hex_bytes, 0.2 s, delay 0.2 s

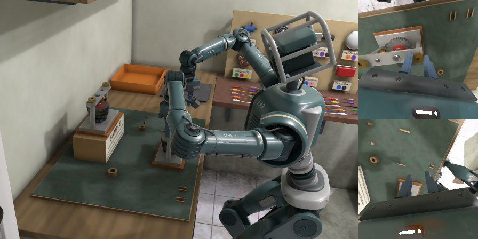R 73 670 1435, -1 100 0, 95 1 32, 34. L 17 660 1159, 0 100 0, -49 0 -87, 27. Base. Camera 825, 4 46 89, 100 -8 0

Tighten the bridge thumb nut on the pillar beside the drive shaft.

800800800800800800B1E7FA8007F9802801413AE2800800800
